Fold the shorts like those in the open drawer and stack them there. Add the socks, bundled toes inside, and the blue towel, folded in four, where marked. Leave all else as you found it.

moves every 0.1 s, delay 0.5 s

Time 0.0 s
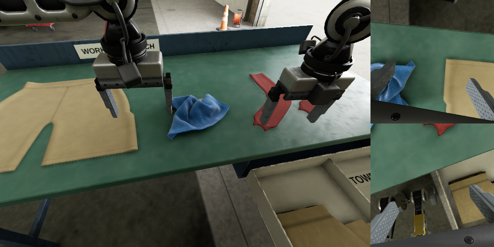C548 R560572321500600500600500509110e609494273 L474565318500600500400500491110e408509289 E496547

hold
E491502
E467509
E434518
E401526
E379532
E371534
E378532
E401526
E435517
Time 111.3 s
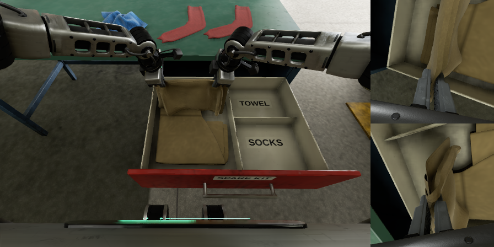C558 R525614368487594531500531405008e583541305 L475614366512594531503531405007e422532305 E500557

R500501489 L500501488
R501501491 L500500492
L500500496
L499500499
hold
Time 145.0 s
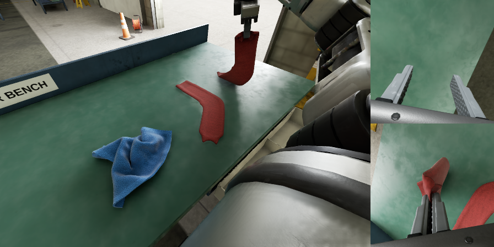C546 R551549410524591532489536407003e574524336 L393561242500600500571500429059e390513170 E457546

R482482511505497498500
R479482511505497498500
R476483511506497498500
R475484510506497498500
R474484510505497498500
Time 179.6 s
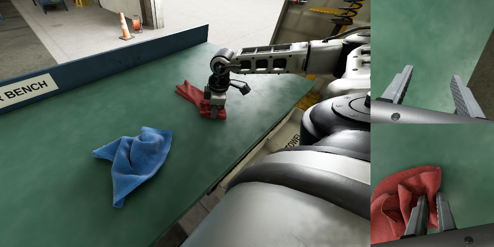C546 R525609367500600506491506401015e585535329 L393560242500600500571500429059e390513171 E457546

hold
hold
hold
hold
hold
R501504498
hold
R501505498
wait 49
R501502499498500499500
R501498500497499499500
R500494501497498500500
R500489503498496500495
R499486504498495500500
R499486504498496500500
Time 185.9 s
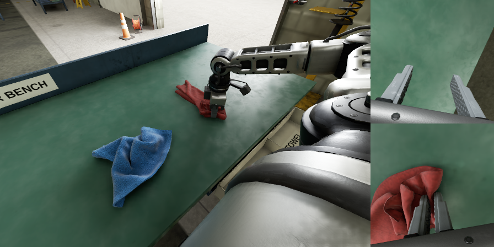C546 R525608367500600506491506401008e585534329 L393560242500600500571500429059e390513171 E457546

R499487505498496500500
R498487505498495500500
R498488505498494500500
R498490506498494500500
R497490507499492500500
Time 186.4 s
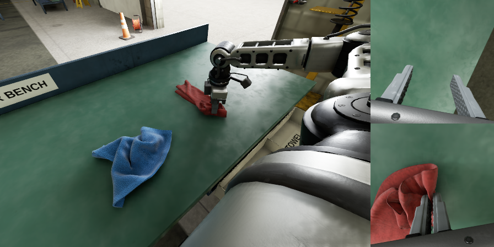C546 R524604368501600502496502400005e584534330 L393560242500600500571500429059e390513170 E457546

R497490507500491500500
R496491508501491500500
R495492508500490500500
R495492509500490500500
R495491510500491500500
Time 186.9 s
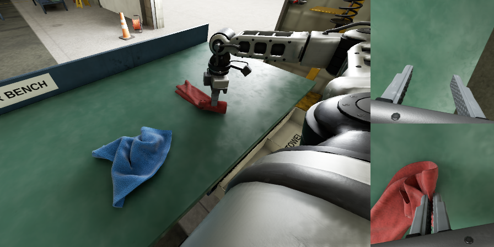C546 R524597371501600498506498400005e582534331 L393560242500600500571500429059e390513170 E457546

R494492510500491500500
R493493510500490500500
R492493511501490500500
R493493512501491500500
R493495510500492500500
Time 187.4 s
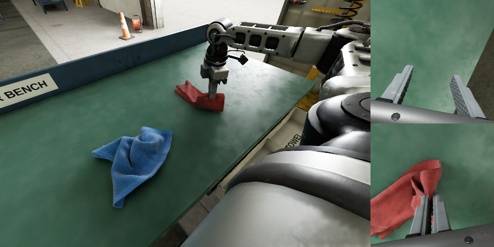C546 R521592375501600499523498403005e579535333 L394560242500600500571500429059e390513170 E457546

R494497508500493500500
R495497507500494500500
R497498505500496500500
R498499503500498500500
hold
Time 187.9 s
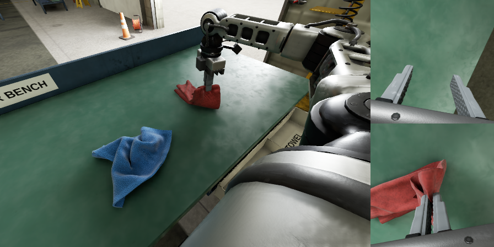C546 R517588382501600499541499409005e572536337 L393560242500600500571500429059e390513170 E457546

hold
hold
hold
hold
R501501500
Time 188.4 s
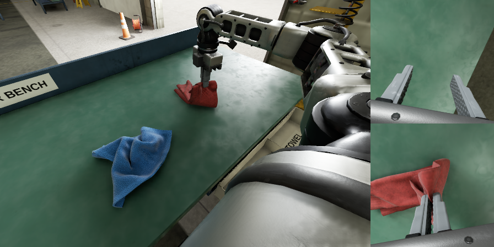C546 R515587384501600499548499412005e569536338 L393560242500600500571500429059e390513170 E457546

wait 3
R498500503500498500500
R496500506501495501500
R494500510502493501500
R492501512502491501500
R492501512501491502500
R492501512502491502500
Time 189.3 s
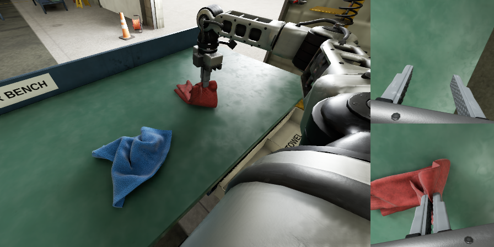C546 R515587385501600499549499413005e569536338 L393560242500600500571500429059e390513170 E457546

R492501512502491501500
R492501511502491501500
R493502511502491502500
R492502511502491502500
R492503510502491501500
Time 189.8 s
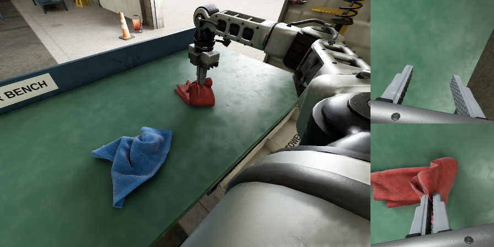C546 R511587390498600501561502420005e565536340 L394560242500600500571500429059e390513170 E457546

R492503510502492501500
R493504510502493502500
R492506510502494502500
R492508509501494502500
R493509508501494502500
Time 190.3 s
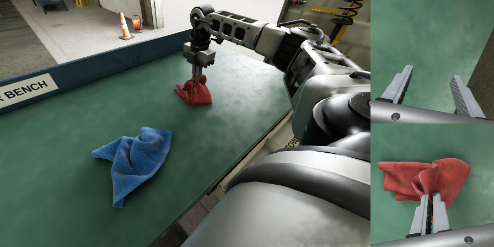C546 R507588396495600504573506432005e560537342 L393560242500600500571500429059e390513170 E457546

R494510508502494502500
R494510508502494502500
R494510507501495502500
R495511506501496502500
R495512505501496501500
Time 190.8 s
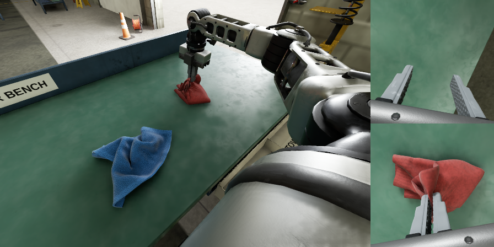C546 R502591402491599506581511442005e554539343 L394560242500600500571500429059e390513170 E457546

R496511504501497501500
R497510503501498501500
R497509503501498501500
R498508502501498501500
R499506501
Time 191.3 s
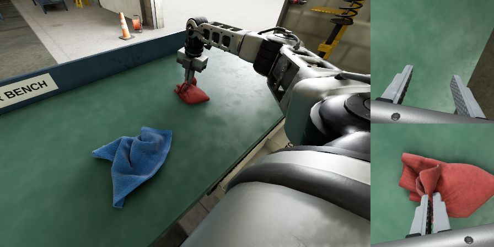C546 R499597405487599507585515450005e550541344 L393560242500600500571500429059e390513170 E457546

hold
hold
hold
hold
hold
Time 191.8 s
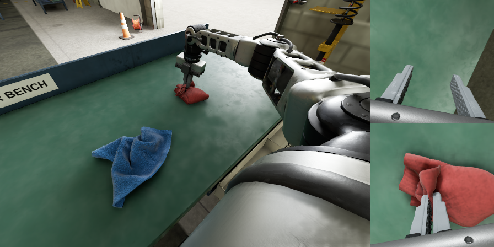C546 R498603407485599508587517453005e548543344 L393560242500600500571500429059e390513170 E457546

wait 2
R501496499500501500500
R503491498499502499500
R504487496499503499500
R505485495499503499500
R506485494499504498500
R506485493499504498500
R506487492499504499500
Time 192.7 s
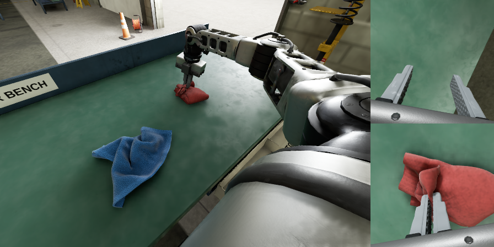C546 R498601406486599508586516452005e548543344 L393560242500600500571500429059e390513170 E457546

R506489491498504499500
R507492491498504498500
R507494491499505498500
R508495490498507498500
R509496489498508498500
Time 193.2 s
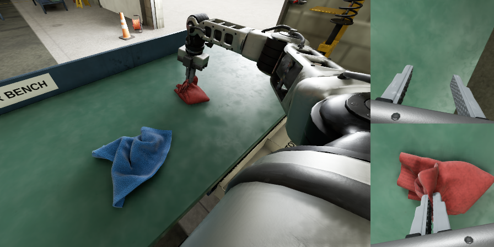C546 R501593403489599507583513446005e552540344 L393560242500600500571500429059e390513170 E457546

R509497487498509498500e512494497
R509497486497509498500
R510497486497509498500
R510498486498509498500
R510499486498509498500
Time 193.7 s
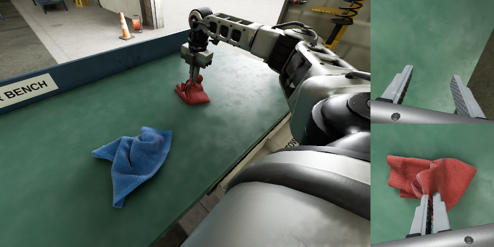C546 R505589398493600505577509437005e557538343 L393560242500600500571500429059e390513170 E457546

R510499486498509498500
R510499487498509499500
R510500487498508499500
R510504487498506499500
R510508487499505500500
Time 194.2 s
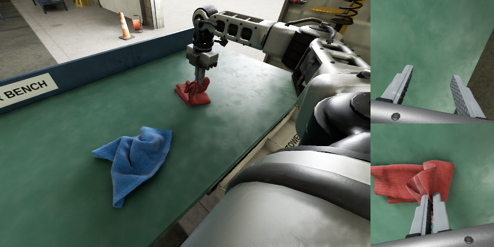C546 R511588391497600503565504424005e564536341 L393560242500600500571500429059e390513170 E457546

R510510488500504500500
R508511491500503500500
R505511495499502499500
R502510498497500498500
R498509504496496498500
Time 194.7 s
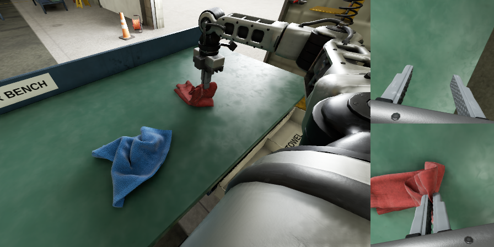C546 R516589383500600500554500416005e571535338 L393560242500600500571500429059e390513170 E457546

R495509509495493497500
R494508512495492496500
R494508513495492496500
R494508512494492496500
R493508511494492495500
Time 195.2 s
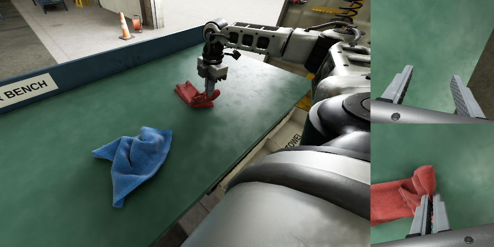C546 R519594380501600497551497414005e575536336 L393560242500600500571500429059e390513170 E457546

R493507511495491495500
R494507510495491495500
R495507508495493495500
R495506507496494495500
R496504505497495496500
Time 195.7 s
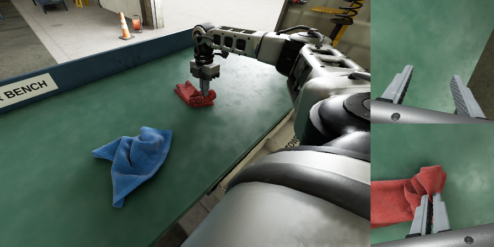C546 R516599387510599487563484424005e562539341 L393560242500600500571500429059e390513170 E457546

R497502503498497498500
R499501502
hold
hold
hold
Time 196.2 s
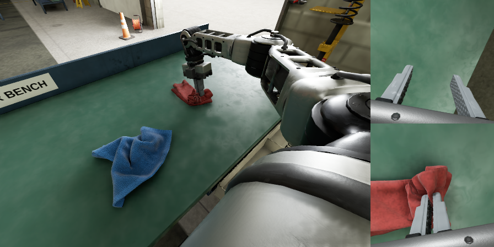C546 R513603391521596481571471435005e545541344 L393560242500600500571500429059e390513170 E457546

R500501500
hold
R499502500
hold
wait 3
R501500500500499500513
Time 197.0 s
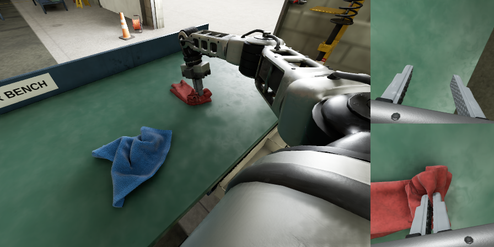C546 R512603392522595480571470437005e541542345 L393560242500600500571500429059e390513170 E457546

R502499499501499501500
R502497498503500503514
R501489499504500505500
R499481501505500506518
R496477503506500507500
R495476504506501507514
R492476506506502507500
R490478508507502507504
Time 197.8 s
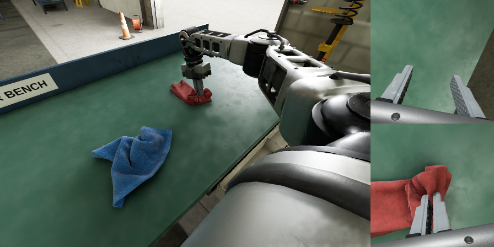C546 R512602391521596482572473437005e545541344 L394560242500600500571500429059e390513170 E457546

R488485509507502507500
R488491509506502506504
R486497511506502506500
R484500513506502506504
R483501514506502505500
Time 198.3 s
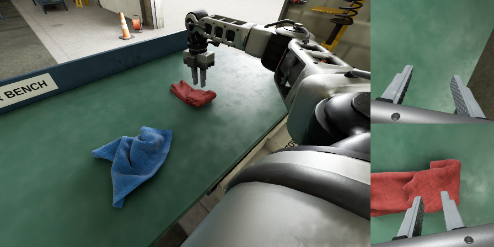C546 R509589394506600494574491433032e555536343 L393560242500600500571500429059e390513170 E457546

R483501515506502505503
R483501515505501505500
R485501513504501504500
R488501510503501503500
R492501508503501503500
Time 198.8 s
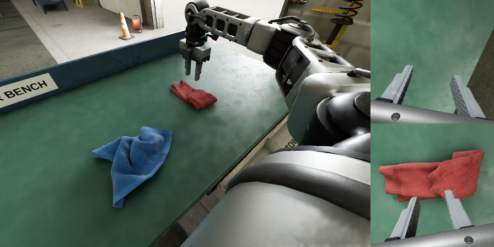C546 R503586399495600505572507431040e554536344 L393560242500600500571500429059e390513170 E457546

R496501504
R499500501
hold
hold
R500500500
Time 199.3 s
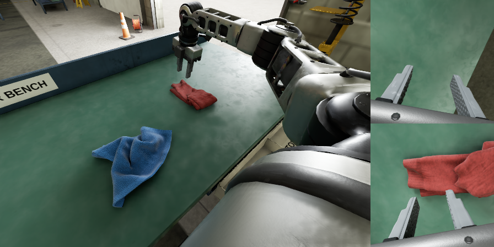C546 R494586406487598514568519430043e548537345 L394560242500600500571500429059e390513170 E457546

hold
R500499500
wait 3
B503500500
B513500500
B521500500
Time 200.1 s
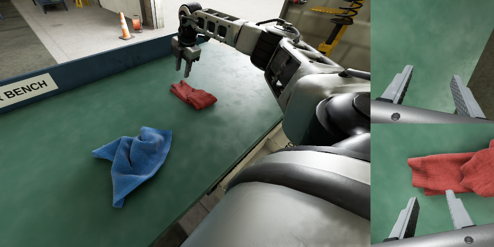C546 R493586407486598515568520430043e548537345 L393560242500600500571500429059e390513170 E457546

B520500500
hold
hold
hold
hold
hold
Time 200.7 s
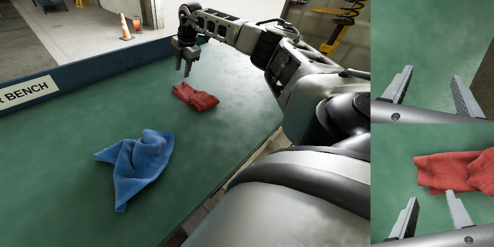C546 R493586407486598515568521430043e548537345 L393560242500600500571500429059e390513170 E457546

hold
R502506499498501498500
R504513499496501495500
R505520499495502492500
R505524498494502490500
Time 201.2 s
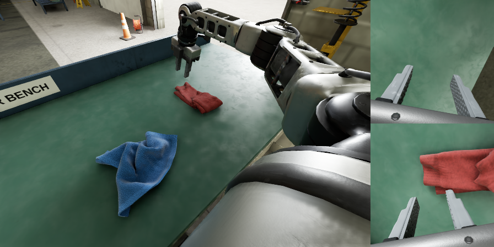C547 R493586407486598515568520430043e548537344 L394560242500600500571500429059e390513170 E457546

R505526498494502491500
R504525498496502493500
R503522499498501496500
R501519500
R500515500
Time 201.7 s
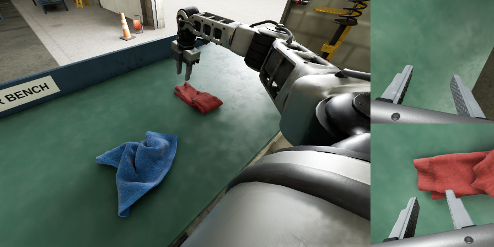C546 R494591407493599510568512428043e543538345 L393560242500600500571500429059e390513170 E457546

R500510500
R500504500
R500501500
R500500500500500500497
R500500500500500500508
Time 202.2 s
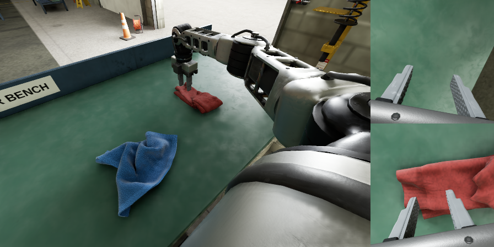C546 R496604406504600504567500426043e534543344 L393560242500600500571500429059e390513170 E457546

hold
hold
hold
hold
R500501501
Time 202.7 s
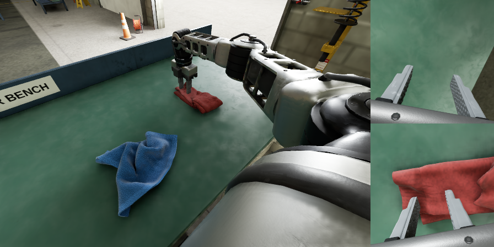C546 R496607406504600504567500426040e534544344 L393560242500600500571500429059e390513170 E457546

R501503501
R500504500
R500504500
R500504500
R500504500
R500504500
R500505500500500500494
